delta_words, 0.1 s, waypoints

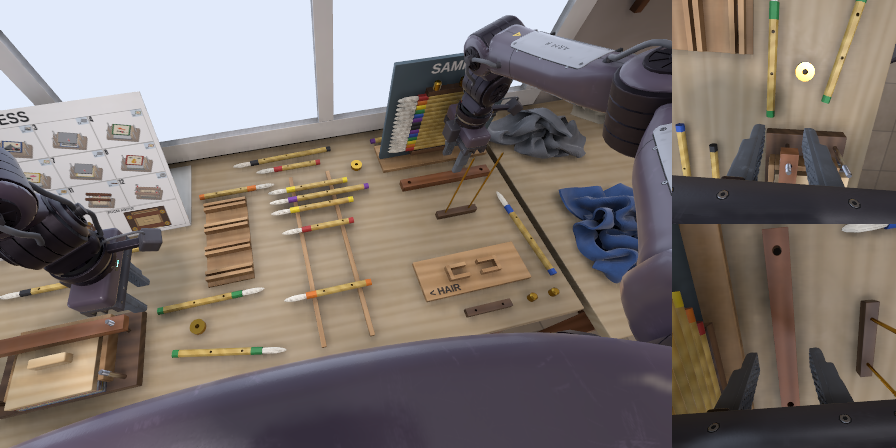R 282 597 538, 0 100 -1, 23 -1 -97, 46. L -326 523 177, 0 100 -1, 20 -1 -98, 35. Base. Head -12 59. Camera 1456, 0 86 51, 100 0 0

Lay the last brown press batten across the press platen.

R down 43 near 1 ccw 1 L right 0 B500500500 E501499
